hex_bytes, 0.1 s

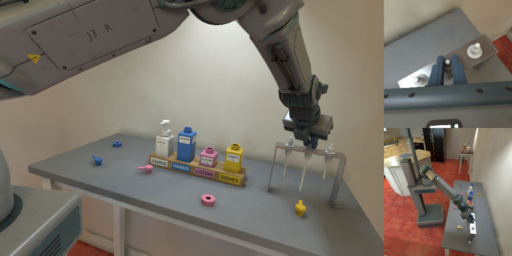R 368 186 633, 52 69 50, 69 1 -72, 12. Base. Camera 367, 2 26 97, 100 -8 0

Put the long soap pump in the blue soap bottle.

8907FE776800800800FFF800800800
